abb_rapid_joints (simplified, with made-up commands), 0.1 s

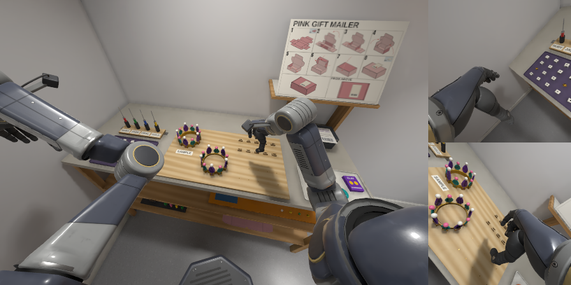R joints 51 53 -46 118 39 -109 26, 464 -261 185, 1 0 -100, 100 -5 1, 41, tips 14 8 117, 15 85 118, 6 43 74, -10 40 66, -21 39 59. L joints -17 83 50 86 -70 -92 -10, 535 404 279, 0 0 -100, -64 -77 0, 96, tips 15 12 123, 21 -106 124, 4 -106 125, -13 -107 122, -28 -104 102. Torso joints 577. Base. Camera 113 -19 590, 68 -16 -71, -23 -97 0
T_ROB_R: MoveAbsJ [51.3,52.7,-45.7,118.0,38.9,-108.9,26.1], v10, fine, tool0;
T_ROB_R: g_MoveTo 41.1;
T_ROB_R: Set_thumb [14.4,8.3,117.4];
T_ROB_R: Set_index [15.1,85.5,117.9];
T_ROB_R: Set_middle [6.0,43.4,73.9];
T_ROB_R: Set_ring [-9.9,40.0,65.8];
T_ROB_R: Set_little [-21.4,39.1,59.5];
T_ROB_L: MoveAbsJ [-16.6,82.9,50.5,86.2,-70.3,-92.1,-10.2], v10, fine, tool0;
T_ROB_L: g_MoveTo 96.0;
T_ROB_L: Set_thumb [15.1,12.0,123.1];
T_ROB_L: Set_index [21.1,-105.7,124.2];
T_ROB_L: Set_middle [4.0,-106.2,125.3];
T_ROB_L: Set_ring [-12.5,-106.9,121.5];
T_ROB_L: Set_little [-28.1,-104.4,102.2];
Set_torso [576.8];
Set_base [0.0,0.0,0.0];

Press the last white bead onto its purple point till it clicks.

T_ROB_R: MoveAbsJ [58.7,54.0,-48.6,119.5,44.4,-107.0,25.4], v300, fine, tool0;
T_ROB_R: g_MoveTo 41.2;
T_ROB_R: Set_thumb [15.2,8.6,117.1];
T_ROB_R: Set_index [15.1,85.6,117.9];
T_ROB_R: Set_middle [6.0,43.7,74.0];
T_ROB_R: Set_ring [-9.9,39.9,65.7];
T_ROB_R: Set_little [-21.1,39.3,59.6];
T_ROB_L: MoveAbsJ [-16.6,82.9,50.5,86.2,-70.2,-91.9,-10.1], v10, fine, tool0;
